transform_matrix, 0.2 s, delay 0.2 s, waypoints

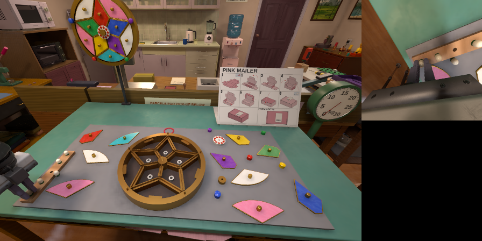R 475 496 896, 0 0 -100, 99 -15 0, 12. Base. Head 4 35. Camera 258 6 1341, 82 6 -57, 7 -100 0
matrix: 0.150 0.989 -0.001 0.475 0.989 -0.150 0.001 0.496 0.001 -0.002 -1.000 0.896; gripper: 0.012
base: 0.000 0.000 0.000
head: 0.069 0.610

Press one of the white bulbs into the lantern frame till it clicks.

matrix: 0.142 0.990 -0.001 0.479 0.990 -0.142 0.001 0.475 0.000 -0.002 -1.000 0.949; gripper: 0.000
base: -0.001 0.000 0.000
